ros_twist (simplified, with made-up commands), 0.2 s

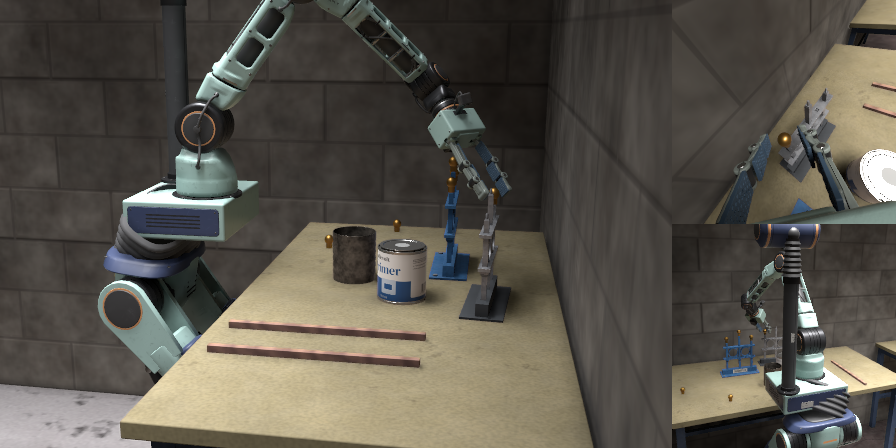R 632 -10 221, 50 -51 -71, -71 -70 0, 49. Base. Camera 611 -1696 533, -17 96 -23, 98 17 0

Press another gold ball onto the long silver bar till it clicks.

twist: {linear: {x: -0.036, y: 0.038, z: 0.083}, angular: {x: 0.00, y: 0.00, z: 0.00}}
gripper: {position: 0.049}
cmd_vel: {linear: {x: 0.000, y: 0.000}, angular: {z: 0.00}}
